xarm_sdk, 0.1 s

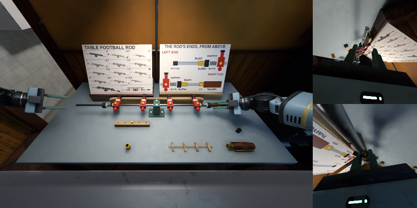R 536 -349 976, 43 70 -56, -80 1 -61, 21. L 493 484 1041, 42 -71 -57, 81 0 59, 44. Base. Head 0 46. Camera 111 0 1430, 69 0 -72, 0 -100 0
right.set_servo_cartesian([536.0, -349.4, 976.0, -133.0, 34.1, -59.4])
right.set_gripper_position(159)
left.set_servo_cartesian([493.5, 484.2, 1041.3, 133.8, 35.0, 59.3])
left.set_gripper_position(341)
base.move(0.0, 0.0, 0.0)
head.move(-0.1, 46.2)

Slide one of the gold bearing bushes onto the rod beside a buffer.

right.set_servo_cartesian([536.0, -339.8, 976.0, -133.0, 34.2, -59.3])
right.set_gripper_position(0)
left.set_servo_cartesian([493.4, 483.9, 1041.2, 133.8, 34.9, 59.3])
base.move(0.1, 0.0, 0.0)
